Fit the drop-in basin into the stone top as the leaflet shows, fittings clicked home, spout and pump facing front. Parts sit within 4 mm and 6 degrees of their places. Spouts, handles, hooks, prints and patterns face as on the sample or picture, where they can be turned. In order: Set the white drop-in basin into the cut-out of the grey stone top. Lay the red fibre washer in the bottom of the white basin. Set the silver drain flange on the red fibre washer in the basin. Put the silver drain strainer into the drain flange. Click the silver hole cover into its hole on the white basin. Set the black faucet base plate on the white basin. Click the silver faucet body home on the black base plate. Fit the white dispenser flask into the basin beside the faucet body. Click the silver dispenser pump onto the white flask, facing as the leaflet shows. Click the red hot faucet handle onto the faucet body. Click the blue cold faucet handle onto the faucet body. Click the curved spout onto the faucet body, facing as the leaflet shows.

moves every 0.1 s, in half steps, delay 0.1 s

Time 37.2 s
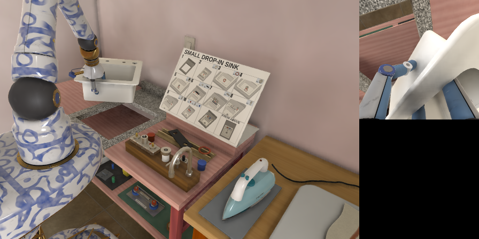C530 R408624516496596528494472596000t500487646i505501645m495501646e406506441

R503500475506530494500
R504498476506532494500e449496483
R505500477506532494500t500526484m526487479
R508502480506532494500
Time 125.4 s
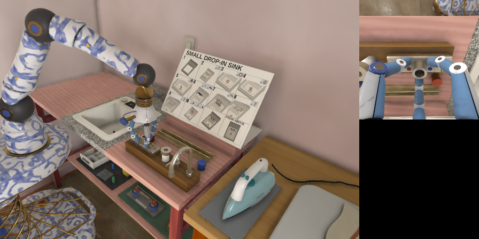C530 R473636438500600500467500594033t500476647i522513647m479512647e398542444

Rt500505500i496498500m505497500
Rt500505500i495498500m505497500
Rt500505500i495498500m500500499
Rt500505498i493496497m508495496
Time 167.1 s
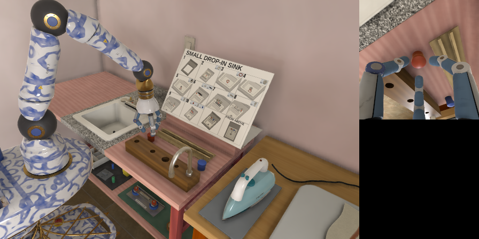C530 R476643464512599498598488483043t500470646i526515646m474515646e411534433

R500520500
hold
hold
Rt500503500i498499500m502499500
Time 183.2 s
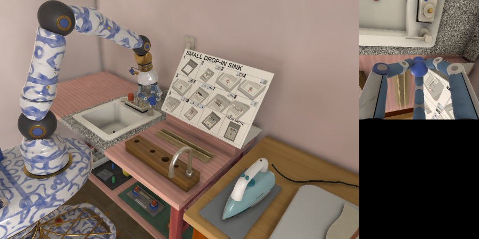C530 R472625506515598515588480543026t500480646i517511645m481512646e412535437

R446512585492480509500
R453518573495486506500
R466526549496490505500
R481532528
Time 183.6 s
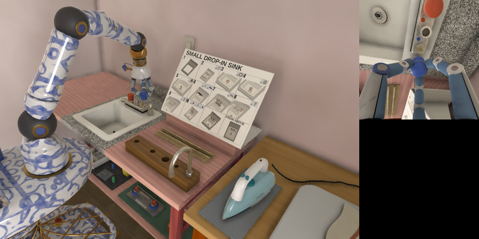C530 R460628522507599510583489555026t500480646i517511645m481512646e418540448

R492522512
R499508502
R501500498
R501500498500498500500
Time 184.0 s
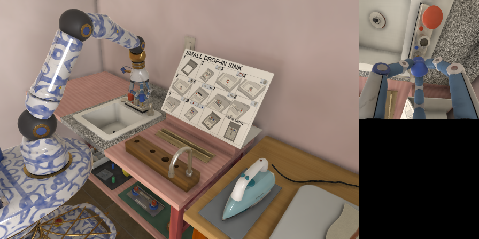C530 R459632525506599510582489556026t500480646i517511645m481512646e420542451

R500500500
Ri475484484m528483482
hold
R502502501499500502500
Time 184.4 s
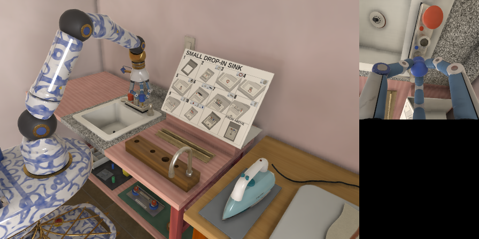C530 R459632525506599510581489557026t500480646i518510645m481511646e420542451

R503508503496500502500
R502510504493500502500
R500510503
R499510502499500502500
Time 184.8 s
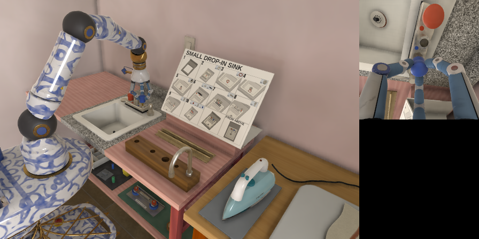C530 R459634525505600507582492557026t500480646i518510645m481511646e421543453

R500508500
R500508500
R500510500
R500510500
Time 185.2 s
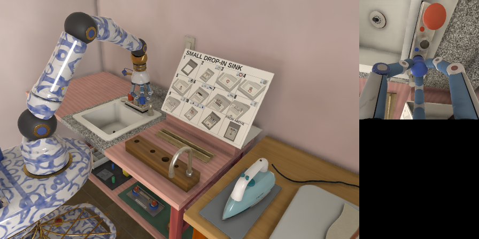C530 R459636525504600507582493557026t500480646i518510645m481511646e422544454

R500506500
hold
hold
R500502500
R500504500
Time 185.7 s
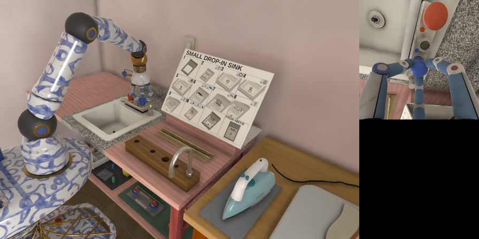C530 R459637525504600507582493557026t500480646i518510645m481511646e422544454

R500510500
R500514500
R500516500
R500520500t499522488i475486484m527482482
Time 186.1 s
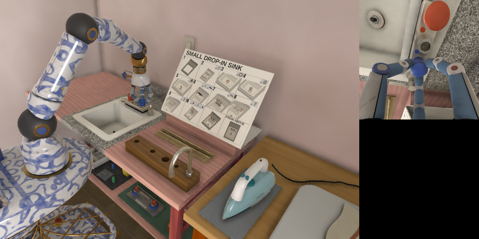C530 R459639525504600507582492557026t500480646i518510645m481511646e423544454

R500524500
R500528500i474485483m527484483
R500528500
R500528500
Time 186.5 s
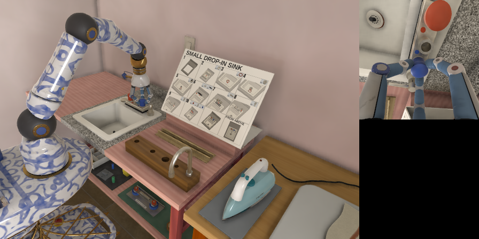C530 R459639525505600507582492557026t500481645i517511644m481512645e423544455

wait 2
R502512501
R502500501t500516493i480488489m521487489
R502500501t500506498i493496497m508495497
R500500500t500500499i500501500m500501500
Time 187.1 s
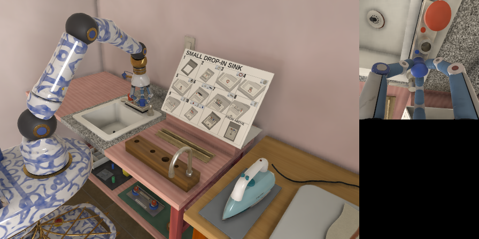C530 R459639525505600507582492557026t500480645i517511645m481512645e423545454

Rt500500499i500501500m500501500
Rt500499499i501501499m499501499
Rt500498500
Rt500494500i505503500m495503500
Rt500492501i508504501m493503501
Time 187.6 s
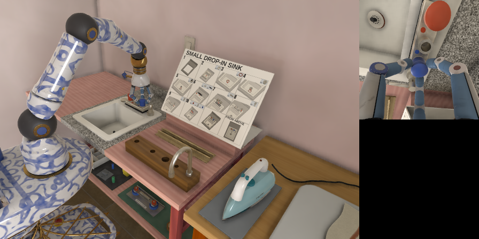C530 R459639525504600507582493557031t500477645i520512645m478514645e423544454

Rt500493501i507503502
Rm498500501
hold
hold
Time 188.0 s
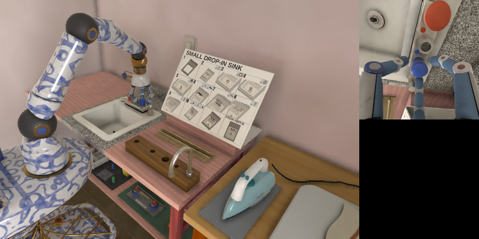C530 R459639525504600507582493557047t500469646i527516646m472516646e423544454

R500474500t500504500i496498500m503498500
R500446497500502500500m504498500
R502424489504506498500i496497500m504498500
R505412478507508495500i499499500m501499500
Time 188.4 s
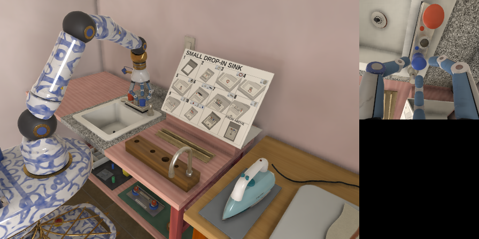C530 R459632525505600507582492556040t500472646i524514646m476514646e421543453

R511408459508512494500t500505499i493496498m507496498
R520414443511514493500t500501500i498499500m501499500
R527424428512516492500t500503499i495497498m505497498
R532438417511516491500t500509497i489493495m511493495
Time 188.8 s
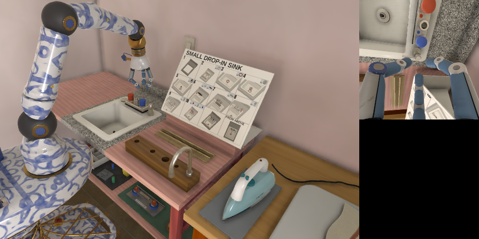C530 R463613515511598514586484548032t500475646i520512646m479512646e412536443

R536452409509518489500t500500501i499500500m501500500
R538462403508520488500t500502499i497498499m503498499
R539470402505520491500t500495502i508505503m493504503
R540476400504522493500m494503503
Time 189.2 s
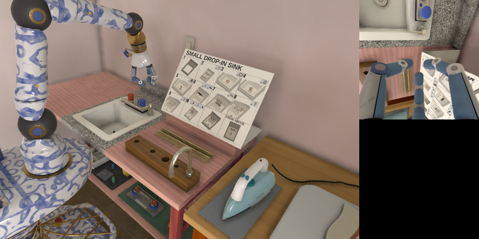C530 R470603498520596519590475536023t500478645i515509644m484509644e399531431

R540484400501522493500
R540488400498522493500i502501501
R543492400497522497500
R543496400496524499500
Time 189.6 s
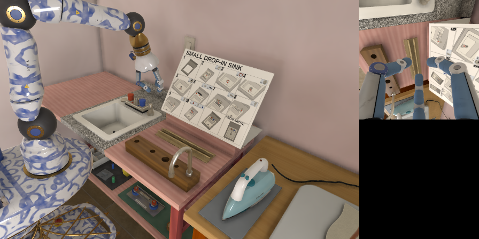C530 R480599474528595517593469519033t500475646i522513646m479512647e391530426

R543498400496524502500
R543500400496522505500
R545500399496522507500
R545500399498520509500
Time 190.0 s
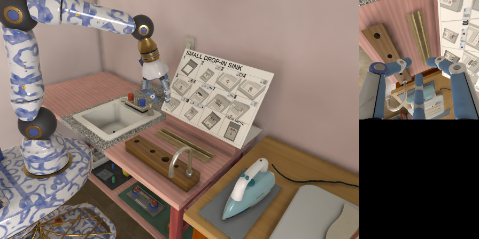C530 R489599452528595510596472503033t500475646i522512646m478512647e393530425

R543502400499520510500
R546504400501520511500
R546504400502518513500
R545504399505516512500
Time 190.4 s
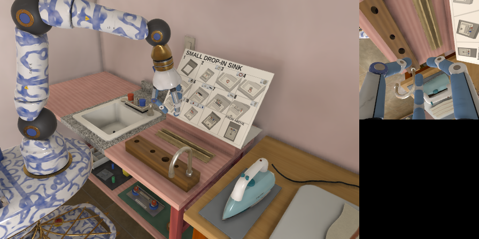C530 R499599430521598507597480489033t500475646i522512646m478512647e403532424

R545506399507514514500e573522473
R545512399507512514500
R542522407505512510500
R535530425503510505500
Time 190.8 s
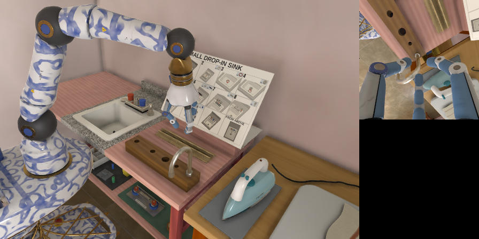C530 R508601408512599510597491479033t500475646i522512646m478512647e419536419

R521540457
R509548487
R502532501500500500500
hold
